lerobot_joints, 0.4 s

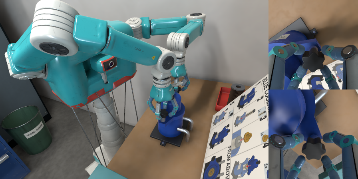R joints 119 19 -110 85 126 -59 143, 426 20 185, -1 0 -100, 33 -94 0, 46, tips 0 -30 123, 30 0 124, 0 30 123, -29 0 123. L joints 76 58 -67 122 -90 90 -161, 376 189 182, 0 0 -100, -49 87 0, 39, tips 0 27 122, 27 0 123, 0 -25 122, -27 0 123. Torso joints 426. Base. Camera 713 -342 596, -64 54 -54, 69 71 -12
{"right_j1.pos": 119.1, "right_j2.pos": 19.2, "right_j3.pos": -110.5, "right_j4.pos": 85.1, "right_j5.pos": 125.6, "right_j6.pos": -58.8, "right_j7.pos": 143.0, "right_grip.pos": 37, "right_thumb_x.pos": 0.0, "right_thumb_y.pos": -29.8, "right_thumb_z.pos": 123.5, "right_index_x.pos": 30.0, "right_index_y.pos": 0.0, "right_index_z.pos": 123.6, "right_middle_x.pos": 0.0, "right_middle_y.pos": 29.9, "right_middle_z.pos": 123.0, "right_ring_x.pos": -29.5, "right_ring_y.pos": 0.0, "right_ring_z.pos": 123.0, "left_j1.pos": 76.3, "left_j2.pos": 57.9, "left_j3.pos": -67.1, "left_j4.pos": 122.4, "left_j5.pos": -90.1, "left_j6.pos": 89.8, "left_j7.pos": -160.6, "left_grip.pos": 31, "left_thumb_x.pos": 0.0, "left_thumb_y.pos": 27.3, "left_thumb_z.pos": 122.3, "left_index_x.pos": 27.3, "left_index_y.pos": 0.0, "left_index_z.pos": 122.8, "left_middle_x.pos": 0.0, "left_middle_y.pos": -24.9, "left_middle_z.pos": 122.3, "left_ring_x.pos": -27.3, "left_ring_y.pos": 0.0, "left_ring_z.pos": 122.8, "t1.pos": 425.7, "forward.pos": 0.0, "left.pos": 0.0, "turn_left.pos": 0.0}

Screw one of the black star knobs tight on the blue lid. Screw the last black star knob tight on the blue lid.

{"right_j1.pos": 118.9, "right_j2.pos": 19.5, "right_j3.pos": -109.7, "right_j4.pos": 84.9, "right_j5.pos": 125.3, "right_j6.pos": -59.7, "right_j7.pos": 140.2, "right_grip.pos": 38, "right_thumb_x.pos": 0.0, "right_thumb_y.pos": -30.4, "right_thumb_z.pos": 123.5, "right_index_x.pos": 30.2, "right_index_y.pos": 0.0, "right_index_z.pos": 123.6, "right_middle_x.pos": 0.0, "right_middle_y.pos": 30.1, "right_middle_z.pos": 123.0, "right_ring_x.pos": -30.5, "right_ring_y.pos": 0.0, "right_ring_z.pos": 123.0, "left_j1.pos": 76.6, "left_j2.pos": 57.8, "left_j3.pos": -66.9, "left_j4.pos": 122.2, "left_j5.pos": -89.7, "left_j6.pos": 90.1, "left_j7.pos": -160.5, "left_grip.pos": 33, "left_thumb_x.pos": 0.0, "left_thumb_y.pos": 27.1, "left_thumb_z.pos": 122.2, "left_index_x.pos": 27.1, "left_index_y.pos": 0.0, "left_index_z.pos": 122.7, "left_middle_x.pos": 0.0, "left_middle_y.pos": -28.6, "left_middle_z.pos": 122.4, "left_ring_x.pos": -27.1, "left_ring_y.pos": 0.0, "left_ring_z.pos": 122.7, "t1.pos": 425.6, "forward.pos": 0.0, "left.pos": 0.0, "turn_left.pos": 0.0}
